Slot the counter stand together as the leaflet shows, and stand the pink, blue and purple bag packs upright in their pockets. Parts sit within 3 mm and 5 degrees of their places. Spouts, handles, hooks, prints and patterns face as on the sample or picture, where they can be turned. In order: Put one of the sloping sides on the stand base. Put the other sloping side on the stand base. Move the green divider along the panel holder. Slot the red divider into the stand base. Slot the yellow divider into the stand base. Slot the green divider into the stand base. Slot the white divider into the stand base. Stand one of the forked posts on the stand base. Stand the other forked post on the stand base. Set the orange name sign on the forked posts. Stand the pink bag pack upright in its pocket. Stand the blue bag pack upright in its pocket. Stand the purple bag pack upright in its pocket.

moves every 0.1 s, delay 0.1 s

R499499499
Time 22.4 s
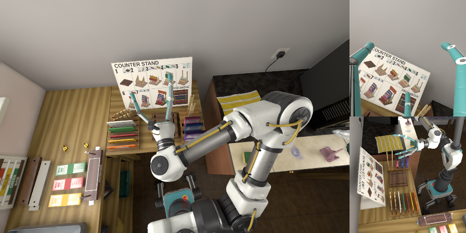C568 R485621325480507598598509520175t500404700i583548700m417548700e577588289

R494502499497500502500t500506500i495497500m505497500
R487506500492500506500t500512500i490494500m510494500
R479510501487501510500t500512500i490494500m510494500
R474512503483501513500t500511500i491495500m509495500
R473513503481502514500t500511500i490495500m510495500
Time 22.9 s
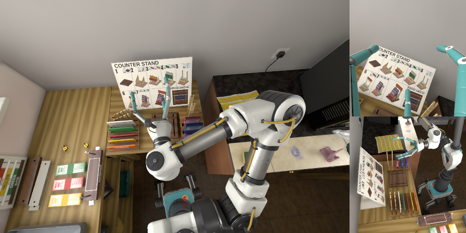C568 R481624326479515597597518518153t500417700i572541700m428541700e574590291

R473514503480503515500t500511500i491495500m509495500
R473514503480504515500t500511500i491495500m509495500
R473514504480504515500t500511500i491494500m509494500
R474513504481505514500t500511500i491494500m509494500
R475512504481506514500t500511500i490494500m510494500
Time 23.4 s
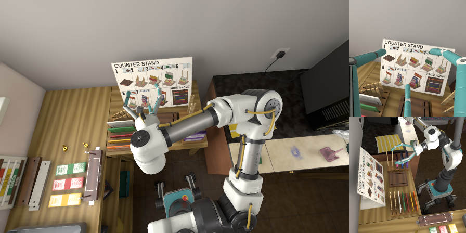C568 R470632327479538590591542504117t500436700i557533700m443533700e567597297

R475512503481506513500t500511500i490495500m510495500
R475512504480507513500t500511500i490495500m510495500
R476512504480508512500t500512500i490494500m510494500
R477512504480509512500t500512500i490494500m510494500
R477511504481509512500t500512500i490494500m510494500
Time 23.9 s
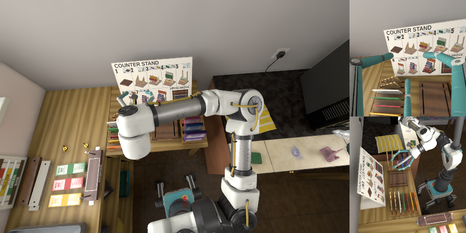C568 R459640329479561576580556478075t500458700i539523700m461523700e557605303

R477511504481510511500t500512500i489494500m511494500
R478511504481510511500t500513500i489494500m511494500
R478511504480511510500t500513500i489494500m511494500
R479510504480512509500t500513500i489493500m511494500
R479510504480512509500t500507500i489493500m511493500
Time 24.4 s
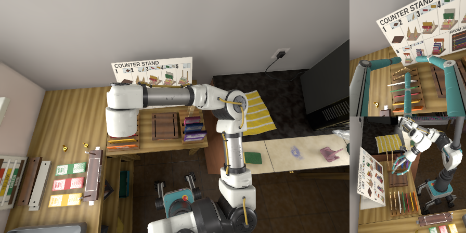C568 R451645329479576561567557452039t500477700i523514700m477514700e551611305

R479510504481513508500t500506500i495497500m505497500
R480511505481513508500i495497500m505497500
R480510504481513507500t500506498i493496498m506496498
R481510504481514506500t500513495i483490493m517490493
R481510504481514505500t500502499i497498499m503498499
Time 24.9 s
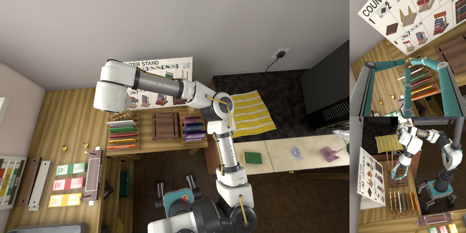C568 R442651330480590539548544424004t500491697i507504697m492504697e540618306

R480511504481515504500t500495502i505503502m495503502
R480512505481515504500m493504503
R480514505481515503500
R479519505481515502500i501501501
R478525505481515501500
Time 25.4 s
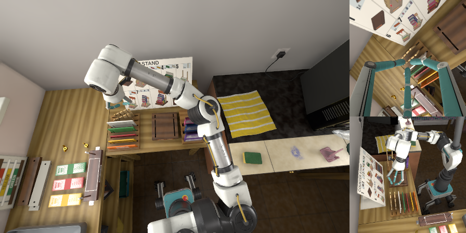C568 R435657331481596519529524407015t500486699i512507699m488507699e531622305

R477533504482515501500
R478543503485513500500
R482545501489510500500
R487541500
R492527499497503500500
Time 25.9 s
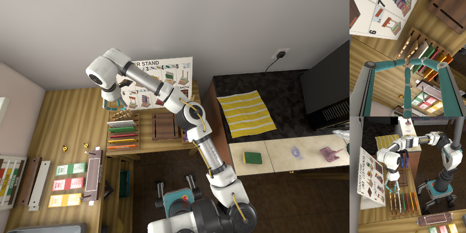C568 R427673331483599499511501401015t500486699i512507700m488507699e519630302

R496514499
hold
hold
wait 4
R499498497
hold
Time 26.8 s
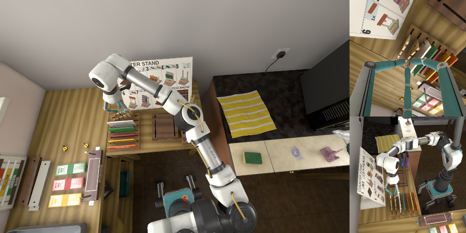C568 R426678331483599498510500400015t500486699i512507700m488507699e518634302

hold
hold
hold
R498510497
R496521495
R494534493500499500500
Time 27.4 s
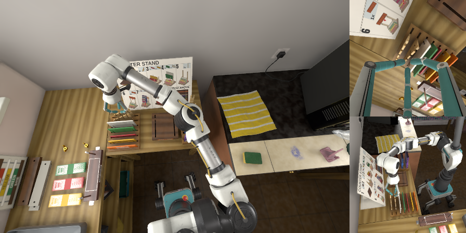C568 R425681331483599498510500400015t500486699i512507700m488507699e518636303

R493540492
R493540492
R493536493
R494529495
R495523496t500502500i497498500m502499500
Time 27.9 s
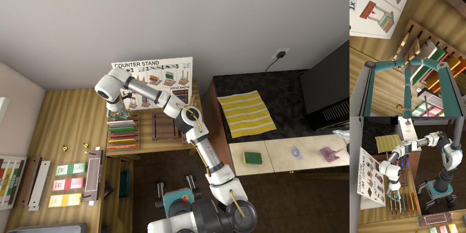C568 R423695328483599498511500401015t500486699i512507700m488507699e518643304

R497513498t500504500i495497500m504498500
Rt500504500i495497500
Rt500501500i495497500m504498500
Rt500499500i495497500m499500500
Rt500502500i498498499m501499500
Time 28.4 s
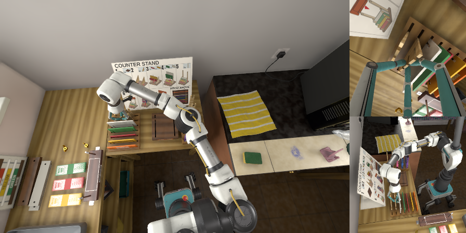C568 R422700328483598498511500401007t500488700i507505700m491505699e518647304

Rt500511496i488492494m512493495
Rt500520492i478486488m523487489
Rt500525489i471482483m527483485
hold
Ri473481484
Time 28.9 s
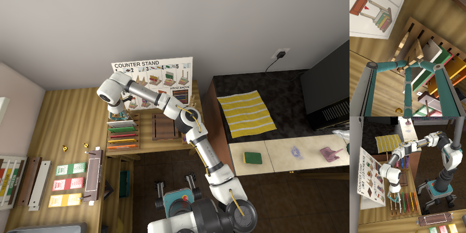C568 R422700328483598498511500401001t500491698i503504699m495504698e518647304

R500492498
R500482498
R501467498501499500500
R503454498501498500500
R508445497501495500500
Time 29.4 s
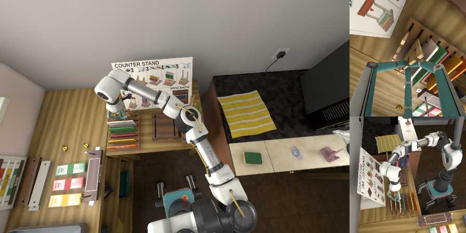C568 R422694328483598498511500401001t500491698i503504699m495504698e518644304

R515442497501491499500
R524445496501487498500
R533452495502482498500
R539463494502479498500i474480484m524483486
R542473494502477498500e531487510
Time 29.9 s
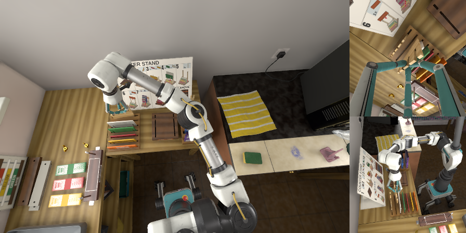C568 R431672327485599497528502404001t500491698i503504699m495504698e521632304

R543481494502476497500e534486509
R543488494501476497500e539483507
R543494494501476497500e541483506
R543498494501476498500e541487506
R542501494501476498500e540490505
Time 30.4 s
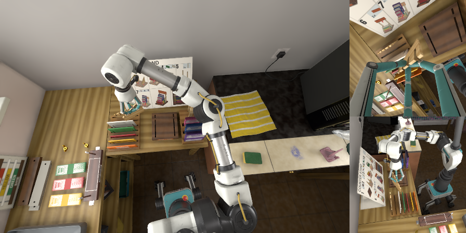C568 R449666326489599496559503419001t500491698i503504699m495504698e537625308

R542503494500476498500i474479484m524482487e539494504
R542503494500476498500e538495503
R542503493500476498500e538494501
R543503494500476498500e537498501
R543502494500476498500e536499500
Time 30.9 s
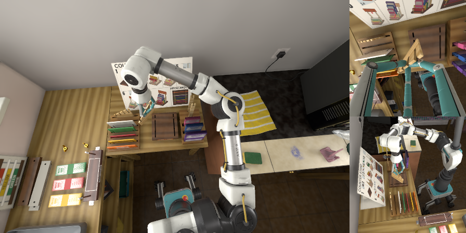C568 R467667323493600494583502444000t500491698i503504699m495504698e554621309

R543503494499476498500e537498498
R542503494499476498500i475478484e535497497
R542504494499476499500e536502497
R542507493499476499500e537500495
R542514494499476499500e538502494
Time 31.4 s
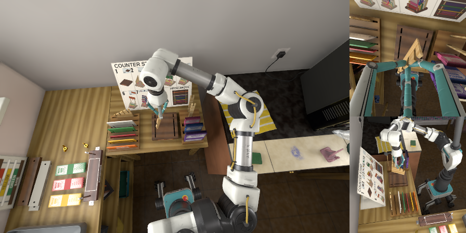C568 R486669321497600492597501476000t500491698i503503699m495503698e570620308

R541523494499477499500e537508495
R535533494498480499500
R527542495498485499500
R517544497499490499500i475478484m523482487
R508539498
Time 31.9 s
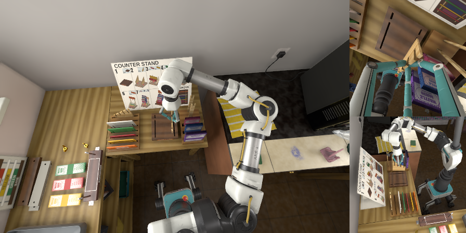C568 R501681319501599490600499505000t500491698i503503699m495503698e584624306

R503528498
R500516498500499500500
hold
hold
hold
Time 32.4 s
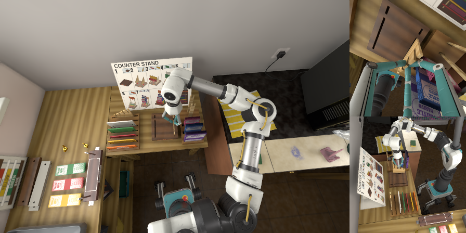C568 R502691319502599489600499508000t500490698i503503698m495503698e587630307

Rt501524490m522483488
R499499499
R500502498501499500500
R501505498502499501500
R501507498
R500506498
R499505499501500500500
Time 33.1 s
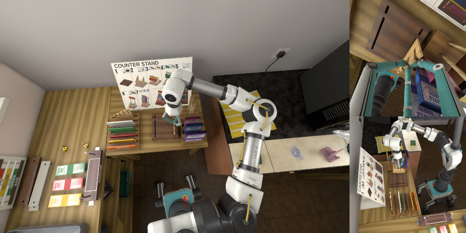C568 R503693319501600491600500509000t500490698i503503698m495503698e588631307

R499504498
R500504496
R500504493501500500500
R500504493t501524490i476477484m521482488
R500504494
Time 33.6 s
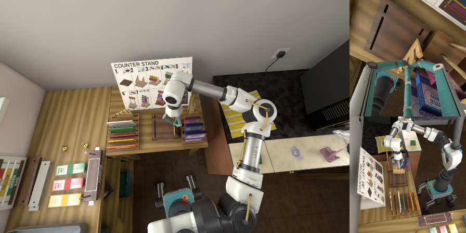C568 R503695319501600492600500509000t500490698i503503698m495503698e589632307

R500505498499500500500
R499506500498500500500
R499507503496500499500
R499508505496500499500
R499507504
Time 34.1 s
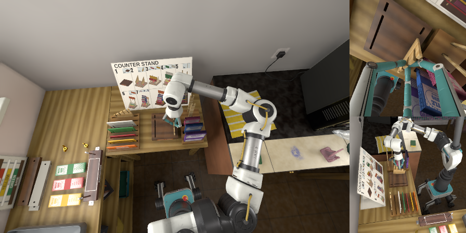C568 R503696318501600491600500509000t500490698i503503698m495503698e589633307

R500505502498500500500t501524490m520483489
hold
hold
hold
R500506501498500500500
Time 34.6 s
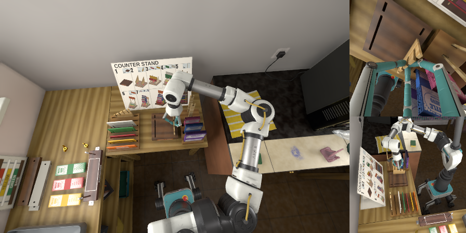C568 R503697320501599487600500509000t500490698i503503698m495503698e588634308

R500510502497500500500
R500513502
R500513500
R500510499499500499500
hold
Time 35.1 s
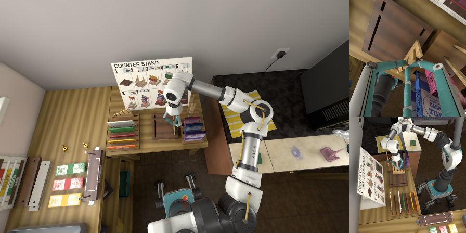C568 R503700320500599485600501509000t500490698i503503698m495503698e588636308

hold
hold
R499503499500500500500
R499500499t501519493i482484489m514487492
R499499499t500506498i494494497m505496498
Rt500499500i501500500m499500500
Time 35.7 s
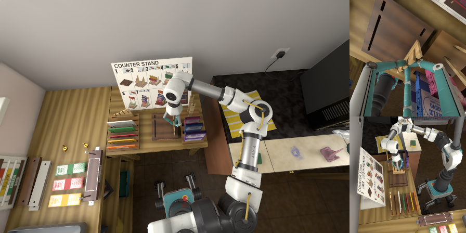C568 R503700320501599484600501509001t500490698i503503698m495503698e588636309

Rt500499500i501500500m499500500
Rt500499500i501500500m499500500
Rt500498500i502501500m498501500
Rt500495500i506503500m494503500
Rt500494500i511505500m492504500
Rt500497501i508504501m494503501
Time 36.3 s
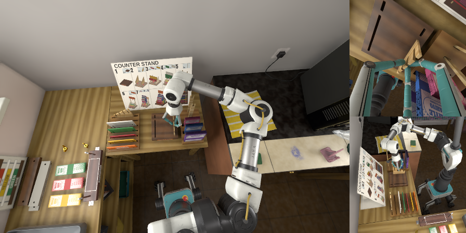C568 R503700320501599484600501509010t500485699i507505698m491505698e588636308

R499492500t500502501i503501501m499501501e500495499
R499481501
R496467504501502500500
R491454508501506501500
R483452510501511502500
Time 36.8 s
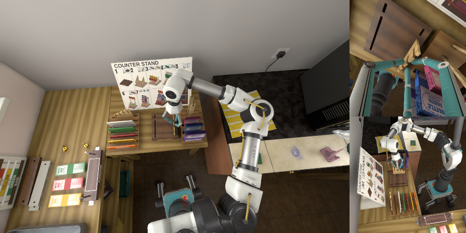C568 R502695321501599484600501509019t500484700i514508699m486508699e587633308

R475460510500516503500
R469473509500520504500
R466485508500523504500
R466492507500523504500
R465496506500523505500e485498503
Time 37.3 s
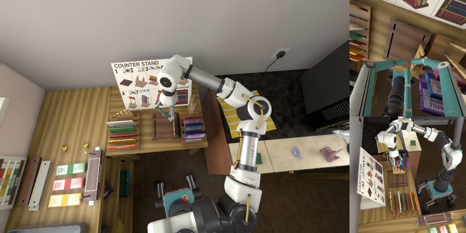C568 R491680326492599486598506483018t500484700i514508699m487508699e579627309

R465498507499523505500
R466499506498523505500
R466499506498524505500
R466499506497523505500
R465499506497523506500
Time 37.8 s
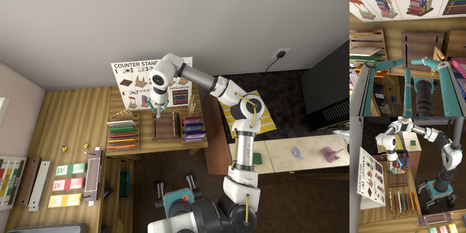C568 R477680328482598488588510454018t500484700i514508699m487508699e573626309

R465499506497523506500
R465499506496523506500
R466499506495523506500
R466499506495522506500
R466500506494522506500
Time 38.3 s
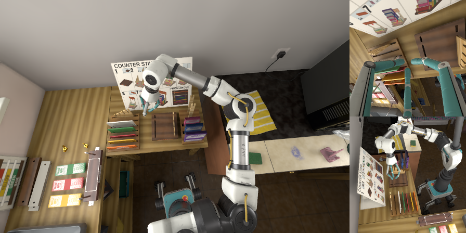C568 R462679331471595490567513427018t500484700i514508699m487508699e567627310

R465499506494522506500
R465500506493522506500
R465500506493522506500
R466499506493522506500
R464501506492521506500
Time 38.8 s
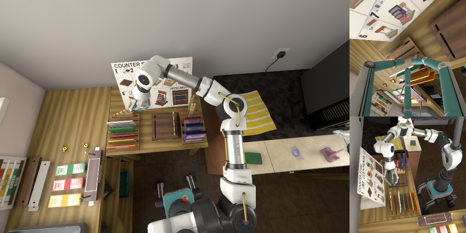C568 R447679334460591492539509409018t500484700i514508699m487508699e559629311

R462506506492521506500
R464513504493517506500e479511501
R470518502495512504500
R479516500497507503500
R488511499
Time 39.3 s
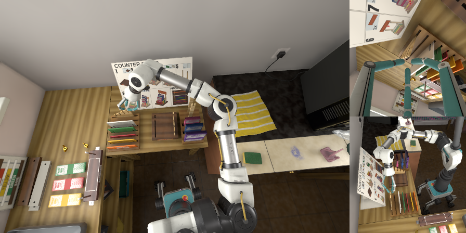C568 R432683337451587494513501401018t500484700i514508699m487508699e551632311

hold
hold
hold
hold
R496506498
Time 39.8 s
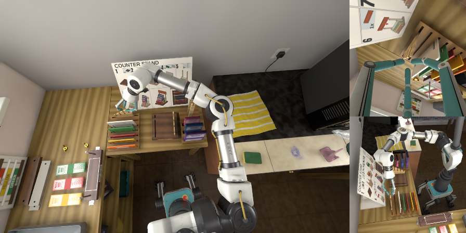C568 R429686338450586494510500401018t500484700i514508699m487508699e549634312

R491514498
R485523497
R482527498
R483527497
R486523497
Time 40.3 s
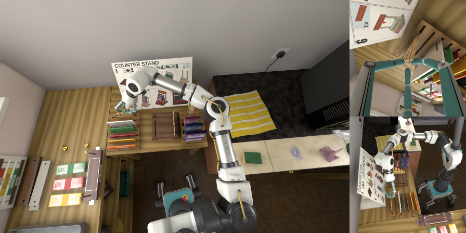C568 R425694337450586494510499401018t500484700i514508699m487508699e545639312

R489518498501500500500
R491515498t500503500i498499500m501499501
Rt500506500i496497500m503498501
Rt500506500m504498500
Rt500506500i496498500m505497500
